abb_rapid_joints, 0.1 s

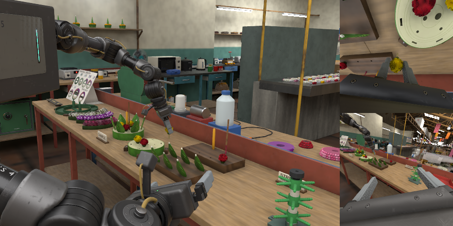R joints 64 38 -93 60 4 62 -135, 641 -182 1124, 11 99 -7, 93 -8 36, 110. L joints -6 82 -19 97 -48 -22 121, 387 644 982, 30 17 -94, -50 87 0, 33. Torso joints 931. Camera 771 -732 1397, -26 94 -23, 96 27 1
T_ROB_R: MoveAbsJ [64.1,38.4,-93.1,59.5,3.8,61.5,-134.8], vmax, fine, tool0;
T_ROB_R: g_MoveTo 110.0;
T_ROB_L: MoveAbsJ [-6.5,81.8,-18.7,97.4,-48.3,-22.5,120.8], vmax, fine, tool0;
T_ROB_L: g_MoveTo 33.3;
Set_torso [930.8];

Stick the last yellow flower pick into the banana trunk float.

T_ROB_R: MoveAbsJ [64.2,38.4,-93.1,59.5,3.7,61.5,-134.7], vmax, fine, tool0;
T_ROB_L: MoveAbsJ [-19.0,95.9,-29.5,102.1,-25.5,-15.9,127.2], vmax, fine, tool0;
T_ROB_L: g_MoveTo 31.7;
Set_torso [928.8];
